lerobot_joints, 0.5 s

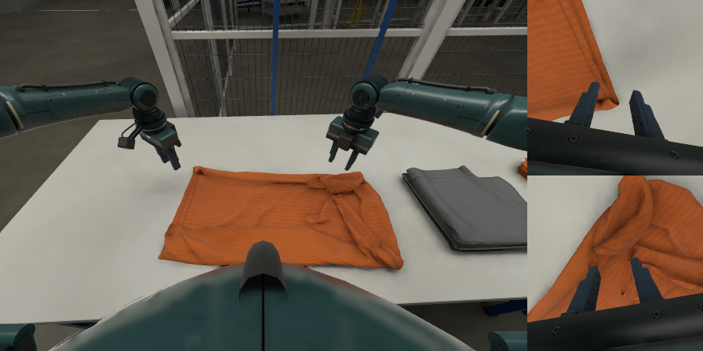R joints 89 40 -98 82 90 -80 -97, 534 -224 929, 1 1 -100, -64 -77 -1, 41. L joints 95 42 -110 78 97 -75 -1, 544 275 919, 0 1 -100, 58 81 0, 41. Torso joints 417. Base. Head 0 48. Camera 108 0 1343, 67 0 -74, 0 -100 0
{"right_j1.pos": 88.7, "right_j2.pos": 39.8, "right_j3.pos": -98.0, "right_j4.pos": 82.5, "right_j5.pos": 90.1, "right_j6.pos": -80.3, "right_j7.pos": -97.4, "right_grip.pos": 37, "left_j1.pos": 94.8, "left_j2.pos": 41.6, "left_j3.pos": -110.1, "left_j4.pos": 77.5, "left_j5.pos": 97.2, "left_j6.pos": -74.7, "left_j7.pos": -1.3, "left_grip.pos": 37, "t1.pos": 416.8, "forward.pos": 0.0, "left.pos": 0.0, "turn_left.pos": 0.0, "pan.pos": -0.1, "tilt.pos": 48.1}

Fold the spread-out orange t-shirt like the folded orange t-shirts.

{"right_j1.pos": 87.2, "right_j2.pos": 40.3, "right_j3.pos": -97.8, "right_j4.pos": 83.2, "right_j5.pos": 89.1, "right_j6.pos": -79.4, "right_j7.pos": -109.8, "right_grip.pos": 37, "left_j1.pos": 91.4, "left_j2.pos": 35.0, "left_j3.pos": -107.9, "left_j4.pos": 67.4, "left_j5.pos": 97.7, "left_j6.pos": -75.0, "left_j7.pos": -19.3, "left_grip.pos": 37, "t1.pos": 416.8, "forward.pos": 0.0, "left.pos": 0.0, "turn_left.pos": 0.0, "pan.pos": -0.2, "tilt.pos": 48.1}
